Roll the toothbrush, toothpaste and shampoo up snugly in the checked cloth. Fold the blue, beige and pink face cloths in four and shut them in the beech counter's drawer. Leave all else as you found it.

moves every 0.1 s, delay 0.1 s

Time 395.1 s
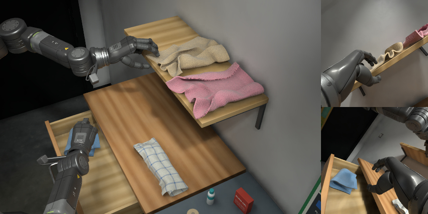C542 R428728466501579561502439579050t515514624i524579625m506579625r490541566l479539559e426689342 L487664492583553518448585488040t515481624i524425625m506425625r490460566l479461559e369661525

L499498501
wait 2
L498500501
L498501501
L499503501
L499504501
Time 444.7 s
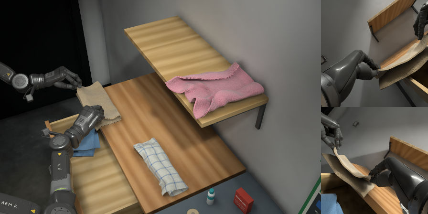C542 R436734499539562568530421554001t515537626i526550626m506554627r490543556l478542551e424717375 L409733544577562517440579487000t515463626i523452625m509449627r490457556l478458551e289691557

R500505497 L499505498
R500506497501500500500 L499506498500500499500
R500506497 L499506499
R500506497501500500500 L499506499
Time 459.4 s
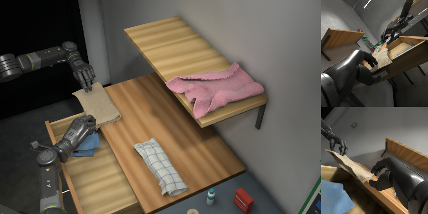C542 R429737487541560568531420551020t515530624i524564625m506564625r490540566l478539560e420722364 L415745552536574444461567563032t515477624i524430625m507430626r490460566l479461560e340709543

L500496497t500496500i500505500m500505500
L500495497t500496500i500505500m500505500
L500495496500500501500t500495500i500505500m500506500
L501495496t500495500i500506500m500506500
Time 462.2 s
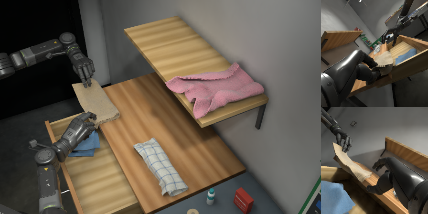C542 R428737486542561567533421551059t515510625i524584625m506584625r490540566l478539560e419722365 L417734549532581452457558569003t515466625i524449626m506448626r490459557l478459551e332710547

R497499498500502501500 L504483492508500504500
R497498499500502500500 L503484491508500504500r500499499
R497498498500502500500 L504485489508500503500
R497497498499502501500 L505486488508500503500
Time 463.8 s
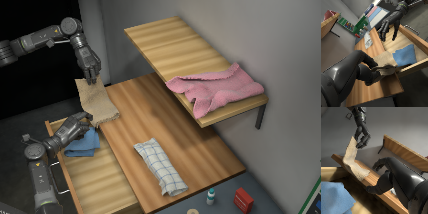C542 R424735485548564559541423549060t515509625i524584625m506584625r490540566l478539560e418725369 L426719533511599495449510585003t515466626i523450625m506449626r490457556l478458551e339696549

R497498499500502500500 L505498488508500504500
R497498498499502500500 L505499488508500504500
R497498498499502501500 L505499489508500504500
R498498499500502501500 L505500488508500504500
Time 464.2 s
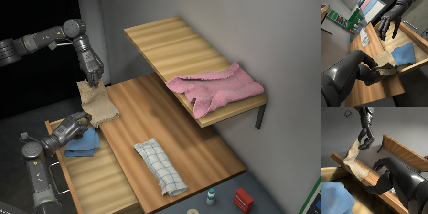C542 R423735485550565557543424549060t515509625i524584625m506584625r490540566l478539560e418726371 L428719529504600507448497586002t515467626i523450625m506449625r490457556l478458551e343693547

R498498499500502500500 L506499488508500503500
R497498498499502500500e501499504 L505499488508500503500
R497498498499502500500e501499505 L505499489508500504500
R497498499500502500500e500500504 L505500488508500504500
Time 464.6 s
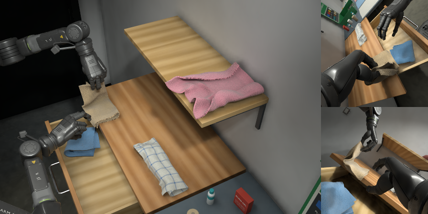C542 R422734484551566555545425548060t515509625i524584625m506584625r490540566l478539560e417726372 L430719525499598518449484584002t515467626i523450625m506449625r490457556l478458551e348690545

R497498499500502501500 L506501488508500504500
R497498499499502501500 L506501487508500504500
R497498498499502500500 L506503487508500504500
R497498498499502500500 L506504487508500504500
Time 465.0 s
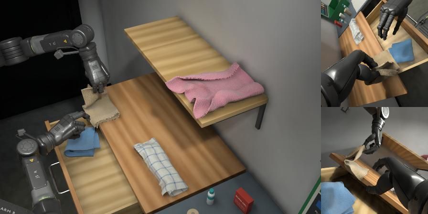C542 R421734484552567553547426547060t515509625i524584625m506584625r490540566l478539560e417727374 L433720521493595530450471582002t515467626i523450625m506449625r490457556l478458551e354688541

R497498499500502501500 L505505487508500504500
R497498499500502501500 L505506487508500504500
R497498499499502500500 L505506488508500503500
R497498499499502500500 L505506488508500503500
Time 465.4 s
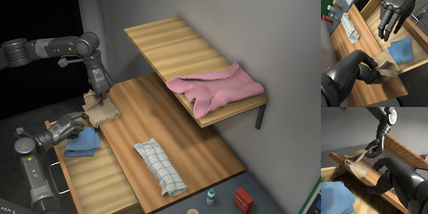C542 R420734483553568551549426546060t515509625i524584625m506584625r490540566l478539560e416728375 L435722516487591540452459578002t515467626i523451625m506449625r490457556l478458551e361686536

R497498499 L505507489508500504500
R497498499500502501500 L504508490508500504500
R497497499500502501500 L504509491508500504500
R497497499499502500500 L504509491508500504500
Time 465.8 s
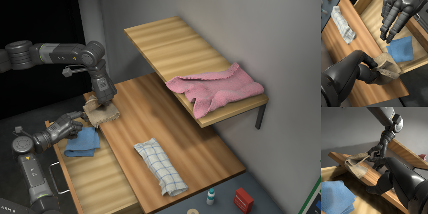C542 R420733483554569549551427546060t515509625i524584625m506584625r490540566l478539560e416729377 L437726512482584551455447572002t515467626i523451625m506449625r490457556l478458551e366685530

R497498499499502500500 L503508492507500503500
L502506494505500502500
R498498499500501500500 L501504496504500501500
L501502497503500501500
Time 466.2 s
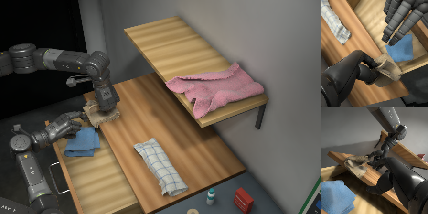C542 R419733483554569547553428545060t515509625i524584625m506584625r490540566l478539560e415729379 L439729509478578559458438566002t515467626i523451625m506450625r490457556l478458551e370685524

hold
L499500499
hold
hold
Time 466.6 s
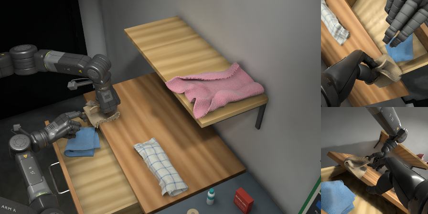C542 R419733483555569547553428545060t515509625i524584625m506584625r490540566l478539560e415729379 L439730508477576561458436565002t515467626i523451625m506450625r490457556l478458551e371685523

hold
L500500499
L500502499502500501500
L500505498503501502500
L500506497504501502500
L499507497504500502500
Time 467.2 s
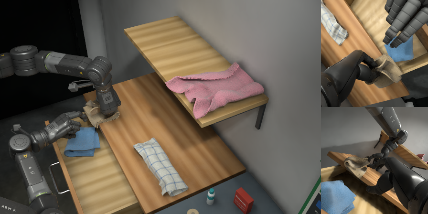C542 R418733483555569547553428545060t515509625i524584625m506584625r490540566l478539560e415729379 L439732508477574562460434563002t515467626i523451625m506450625r490457556l478458551e372685522

L499507497504500502500
L500505498503500502500
L500503499503500501500
L499501499
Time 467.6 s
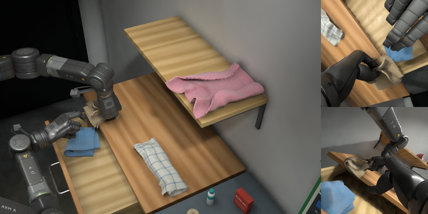C542 R419733483555569547553428545060t515509625i524584625m506584625r490540566l478539560e415729379 L440735507474570566462430560002t515467626i523451625m506450625r490457556l478458551e374686519

hold
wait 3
Lm499509495
L499499500t502480493i499503498m500503497r500501502l500501501
Lt500495497i501490501m501492500r500501504l501502505
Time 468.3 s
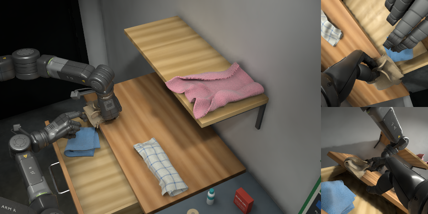C542 R419733483555569547553428545060t515509625i524584625m506584625r490540566l478539560e415729379 L440735507474569567462429559002t515467626i523451625m506450625r490457556l478458551e374686518

Lt500505499i501483501m501484501r500504507l500501506
Lt500508499i500483501m500485501r500502508l501502507
Lt499510500i500487500m500488500r500501505
Lt500505500i500496500m500496500r500499503
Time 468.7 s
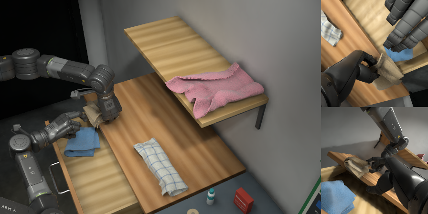C542 R419733483555569547553428545060t515509625i524584625m506584625r490540566l478539560e415729379 L440735507474569567462429559019t515470624i524436626m506436626r490460563l478460557e374686518

Lt500501500l500500501
Li500502500m500502500r500500501
hold
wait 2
L499498499
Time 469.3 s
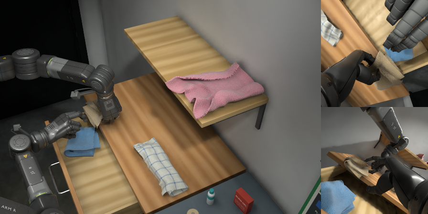C542 R419733483555569547553428545060t515509625i524584625m506584625r490540566l478539560e415729379 L440735507474569568462429559026t515474624i524433626m506433625r490460566l478461560e374686518

hold
L500498499
L500498498
L501498497499500500500
L502498495
L503498493499500499500
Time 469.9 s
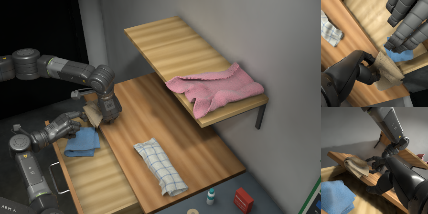C542 R419733483555569547553428545060t515509625i524584625m506584625r490540566l478539560e415729379 L440735506474569567462429559026t515474624i524433626m506433625r490460566l478461560e375686517

L503497490498500499500
L504497489497500499500
L504497489497500498500
L504496490497500498500
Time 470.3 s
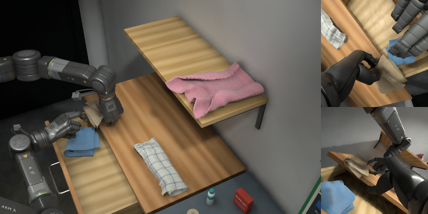C542 R419733483555569547553428545060t515509625i524584625m506584625r490540566l478539560e415729379 L442734502475572565461431561026t515474624i524433626m506433625r490460566l478461560e376686515

L503495492496500498500
L502493493495500498500
L500491495494500497500
L500489495493500496500
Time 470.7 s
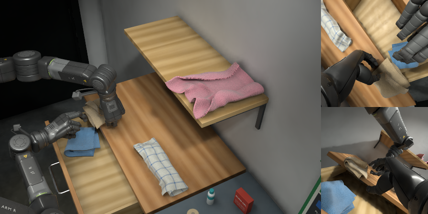C542 R419733483555569547553428545060t515509625i524584625m506584625r490540566l478539560e415729379 L444733499477576561459436565026t515474624i524433626m506433625r490460566l478461560e377685514

L499487496492500495500
L499486496491500495500
L499488497493500497500
L499492499495500498500
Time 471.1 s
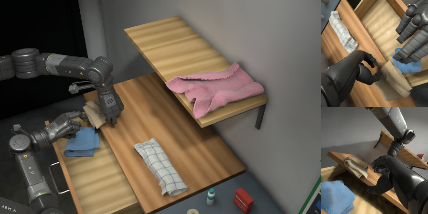C542 R419733483555569547553428545060t515509625i524584625m506584625r490540566l478539560e415729379 L444728496482584551456447572026t515474624i524433626m506433625r490460566l479461560e374685518

L499495499
hold
hold
hold
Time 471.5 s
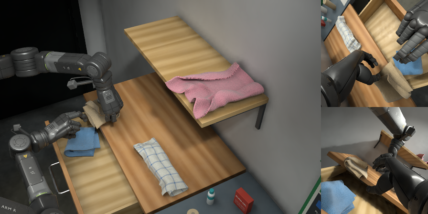C542 R419733483555569547553428545060t515509625i524584625m506584625r490540566l478539560e415729379 L444726496484586548455451574026t515474624i524433626m506433625r490460566l478461560e373685520

L499499501
L499499502499500499500
L499499504498500498500
L499499505497500498500
L500499507496500498500
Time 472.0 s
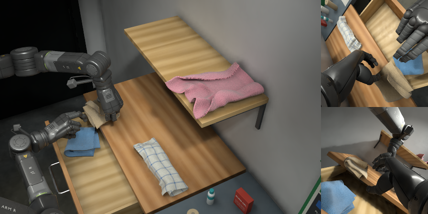C542 R419733483555569547553428545060t515509625i524584625m506584625r490540566l478539560e415729379 L444726497485588546454453575026t515474624i524433626m506433625r490460566l478461560e373685521

L500498508495500498500
L499498509494500497500
L499498509494500497500
L498499509495500497500
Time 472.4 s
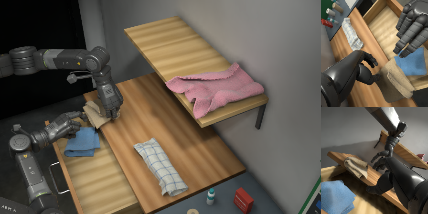C542 R419733483555569547553428545060t515509625i524584625m506584625r490540566l478539560e415729379 L445726500488591539452460579026t515474624i524433626m506433625r490460566l478461560e370687524

L498499508495500497500
L498499508495500497500
L498498508495500497500
L498498509495500497500
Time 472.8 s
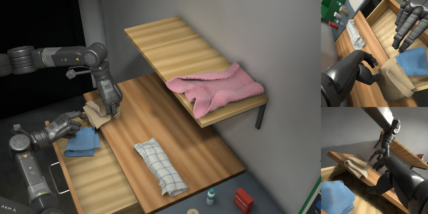C542 R418733483555569547553428545060t515509625i524584625m506584625r490540566l478539560e415729379 L444726504492594532451469581026t515474624i524433626m506433625r490460566l478461560e367689528

L498499509494500498500
L497499508494500498500
L496500509495499497500
L496501509495500497500
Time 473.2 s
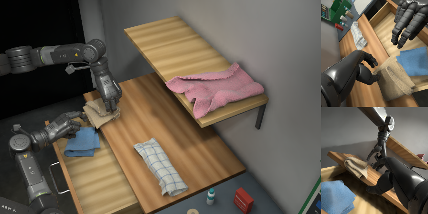C542 R419733483555569547553428545060t515509625i524584625m506584625r490540566l478539560e415729379 L444726507496597524450477584026t515474624i524433626m506433625r490460566l478461560e364691531

L496502510494500497500
L495503510494500497500
L495503510494500497500
L495504509494500497500
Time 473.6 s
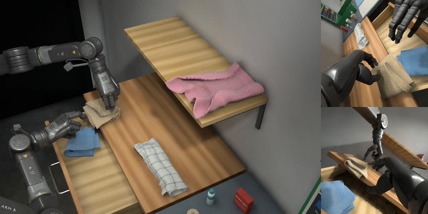C542 R418733483555569547553428545060t515509625i524584625m506584625r490540566l478539560e415729379 L442728511500599516449487585026t515474624i524433626m506433625r490460566l478461560e359694535

L496505509495500497500
L496505507496500498500
L496505505496500498500
L493505501496500498500
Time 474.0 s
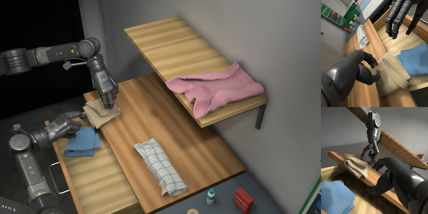C542 R418733483555569547553428545060t515509625i524584625m506584625r490540566l478539560e415729379 L441730515504600508449495586026t515474624i524433626m506433625r490460566l478461560e355697538

L490506498497500498500
L488505496498500499500
L487504493
L487503492499500500500
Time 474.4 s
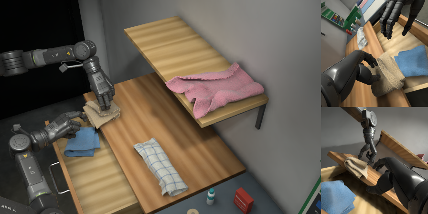C542 R418733483555569547553428545060t515509625i524584625m506584625r490540566l478539560e415729379 L437733514506600504449500586026t515474624i524433626m506433625r490460566l478461560e350701540

L488503491
L489503491
L489503491
L489502492
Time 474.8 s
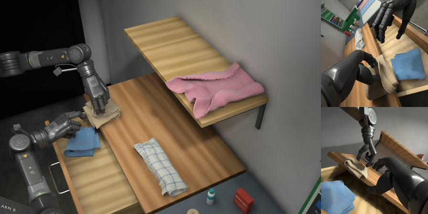C542 R418733483555569547553428545060t515509625i524584625m506584625r490540566l478539560e415729379 L432735510506600503449500586026t515474624i524433626m506433625r490460566l478461560e346703542

L490499493
L492493495
L494488497
L496485500
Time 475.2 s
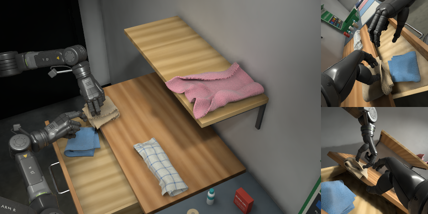C542 R418733483555569547553428545060t515509625i524584625m506584625r490540566l478539560e415729379 L429734508506600503449500586026t515474624i524433626m506433625r490460566l479461560e343704544

L497486502499500499500
L498486503498500499500
L498486504497500499500
L498487504497500498500
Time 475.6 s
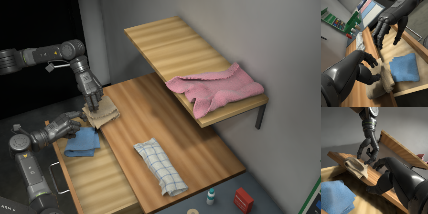C542 R418733483555569547553428545060t515509625i524584625m506584625r490540566l478539560e415729379 L428728509507600501449503586026t515474624i524433626m506433625r490460566l479461560e342702545

L498489504497500498500
L498492503
L499495502499500500500
hold
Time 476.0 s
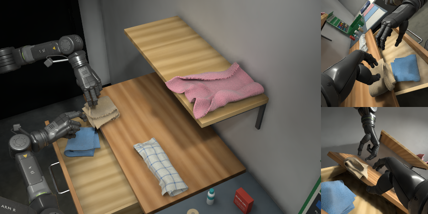C542 R418733483555569547553428545060t515509625i524584625m506584625r490540566l478539560e415729379 L427725511509600498449507586026t515474624i524433626m506433625r490460566l479461560e341702546

L500498499
hold
hold
Rt500497500i500503500m500503500 L499498500499500499500t500503500i500497500m500497500
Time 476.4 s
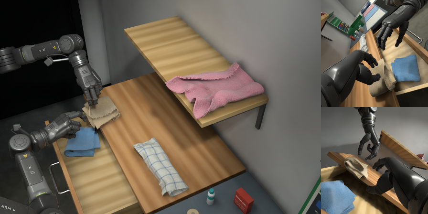C542 R418733483555569547553428545060t515509625i524584625m506584625r490540566l478539560e415729379 L427724511509600497449507586026t515474624i524433626m506433625r490460566l479461560e341701546

Rt500493500i500508500m500508500 L498498501498500499500t500507500i500493500m500493500
Rt500493500m500507500 L497497503496501499500
L497495505494501498500
L497493507491500498500
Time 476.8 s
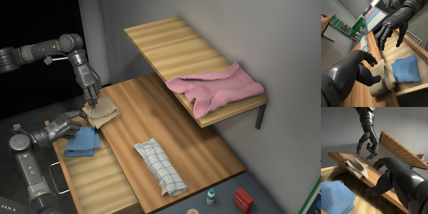C542 R418733483555569547553428545073t515503625i524591625m506591625r490540566l478539560e415729379 L427724512510599493450512586039t515480624i524426626m506426625r490460566l479461560e340702546

L496493508490500497500
L495494509490500497500
L494493509490499496500
R500499499 L494493509491499496500
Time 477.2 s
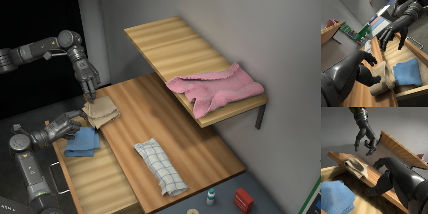C542 R418733483555569547553428545075t515502625i524592625m506592625r490540566l478539560e415729379 L425721516515597478450526583040t515481624i524426626m506426625r490460566l479461560e337704547

L494493510492499496500
L493493510492498496500
R500499499 L492493511491497495500e488510501
L492494512492497495500
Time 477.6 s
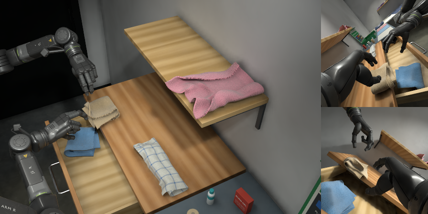C542 R419733483555569547553428545075t515502625i524592625m506592625r490540566l478539560e415729379 L423718520522592467450539577040t515481624i524426626m506426625r490460566l479461560e332706548

R500499499 L491494513492496494500
L491493513492495494500
R500499499 L490494513492495494500
L490494513493494494500
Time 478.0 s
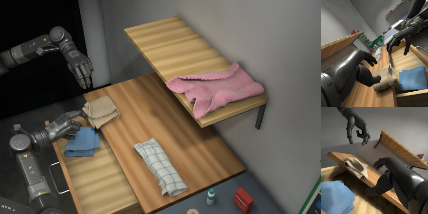C542 R419733483555569547553428545075t515502625i524592625m506592625r490540566l478539560e415729379 L419716526532585458450553568040t515481624i524426626m506426625r490460566l479461560e324710549

R500499500 L491494513494494495500
R500499501 L492493512494494495500
R499499502500501500500 L492493511494494495500
R498500503 L492494509494493495500
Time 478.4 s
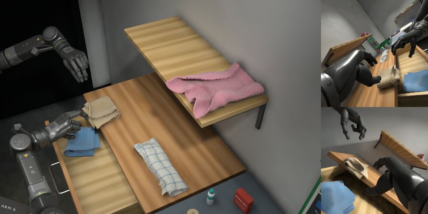C542 R419733483555569547553428545075t515502625i524592625m506592625r490540566l478539560e415729379 L416713531542578453448563558040t515481624i524426626m506426625r490460566l479461560e317713549

R498500504501501499500 L493494507495493495500
R498501504501502499500 L493494506495493495500
R497501505501502499500 L493494506496492495500
R496501507501502499500 L493494505496492495500
